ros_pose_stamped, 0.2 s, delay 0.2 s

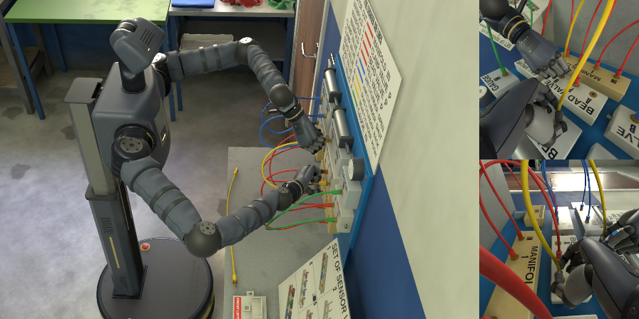R 649 -91 1045, 80 24 -54, -5 94 34, 0, tips 18 36 105, 19 55 107, 6 43 73, -10 40 65, -22 39 59. L 646 -8 1159, 79 33 -51, -1 85 53, 0, tips 18 -38 105, 19 -55 106, 7 -44 71, -10 -40 64, -21 -40 57. Base. Camera 407 -1213 2197, -2 73 -68, 100 4 1
right_pose: {position: {x: 0.6485, y: -0.0908, z: 1.0452}, orientation: {x: 0.054, y: 0.877, z: 0.167, w: 0.447}}
right_gripper: {position: 0.0000}
right_thumb: {thumb_x: 0.0180, thumb_y: 0.0363, thumb_z: 0.1054}
right_index: {index_x: 0.0191, index_y: 0.0549, index_z: 0.1067}
right_middle: {middle_x: 0.0059, middle_y: 0.0433, middle_z: 0.0734}
right_ring: {ring_x: -0.0098, ring_y: 0.0402, ring_z: 0.0649}
right_little: {little_x: -0.0217, little_y: 0.0389, little_z: 0.0588}
left_pose: {position: {x: 0.6460, y: -0.0076, z: 1.1588}, orientation: {x: 0.116, y: 0.861, z: 0.249, w: 0.428}}
left_gripper: {position: 0.0000}
left_thumb: {thumb_x: 0.0182, thumb_y: -0.0383, thumb_z: 0.1048}
left_index: {index_x: 0.0189, index_y: -0.0548, index_z: 0.1065}
left_middle: {middle_x: 0.0065, middle_y: -0.0438, middle_z: 0.0714}
left_ring: {ring_x: -0.0097, ring_y: -0.0397, ring_z: 0.0638}
left_little: {little_x: -0.0213, little_y: -0.0396, little_z: 0.0574}
base: {forward: 0.0000, left: 0.0000, turn_left: 0.000}

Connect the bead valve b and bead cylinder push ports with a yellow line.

right_pose: {position: {x: 0.6547, y: -0.0923, z: 1.0454}, orientation: {x: 0.054, y: 0.877, z: 0.167, w: 0.447}}
right_thumb: {thumb_x: 0.0183, thumb_y: 0.0430, thumb_z: 0.1032}
right_index: {index_x: 0.0200, index_y: 0.0490, index_z: 0.1043}
right_middle: {middle_x: 0.0061, middle_y: 0.0435, middle_z: 0.0674}
right_ring: {ring_x: -0.0097, ring_y: 0.0402, ring_z: 0.0596}
right_little: {little_x: -0.0209, little_y: 0.0402, little_z: 0.0543}
left_pose: {position: {x: 0.6546, y: -0.0070, z: 1.1601}, orientation: {x: 0.116, y: 0.861, z: 0.249, w: 0.428}}
left_gripper: {position: 0.0006}
left_thumb: {thumb_x: 0.0183, thumb_y: -0.0401, thumb_z: 0.1040}
left_index: {index_x: 0.0199, index_y: -0.0507, index_z: 0.1054}
left_middle: {middle_x: 0.0065, middle_y: -0.0438, middle_z: 0.0668}
left_ring: {ring_x: -0.0097, ring_y: -0.0397, ring_z: 0.0594}
left_little: {little_x: -0.0209, little_y: -0.0396, little_z: 0.0549}
